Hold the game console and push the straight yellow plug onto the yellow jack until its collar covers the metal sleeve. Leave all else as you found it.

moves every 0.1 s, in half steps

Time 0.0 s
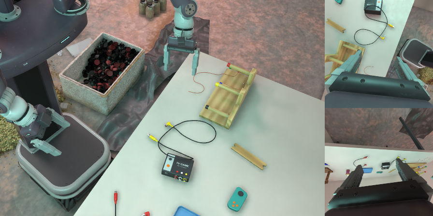C553 R435737396559580496510497599094e396622404 L530728468500592460406514531094e485624504

R499498501 L499498501500500500460
R508498500493492501500 L499500496500496500460
R524498497479478503500 L498504486501490499460
R537498496470468506500 L497508479503484500478
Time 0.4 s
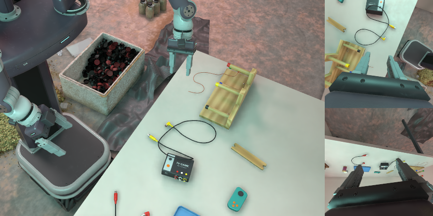C553 R439737395558581494499508600094e398622405 L529729466502592461405514527037e485625503

R545498497466462507500 L497510473503480500500
R547496495466462507500 L496512469503476497500
R547496495463460507500 L495512464503472497500
R547494495463460507500 L493512463500472497500
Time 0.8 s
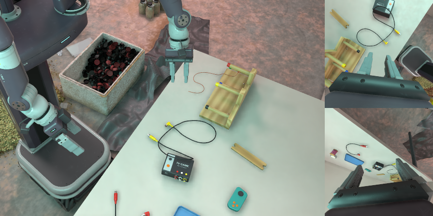C553 R450736394556582489469533589094e403622411 L529732459510593464401514508036e484625497

R548494497463460507500 L492512464500472497500
R550494498463460507500 L490510466500472497500
R550494498463460507500 L490508466499472496500
R550494498464460505500 L489508467497472494500
